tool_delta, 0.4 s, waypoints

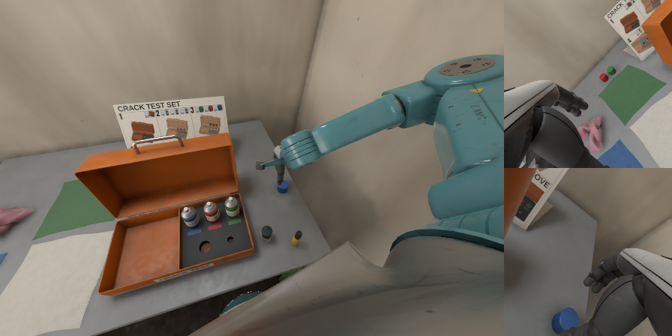R 90 440 370, 0 100 -1, 2 1 100, 66, tips 15 6 125, 21 87 125, 4 88 125. L -687 213 4, 0 100 0, 19 0 -98, 96, tips 15 12 123, 21 -106 124, 4 -106 125. Base. Head -26 49. Camera 1405, 0 75 66, 100 0 0

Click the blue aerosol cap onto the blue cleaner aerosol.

R467528547499500497501t500500500i500500500m500500500 L500500500500500500500 B500500500
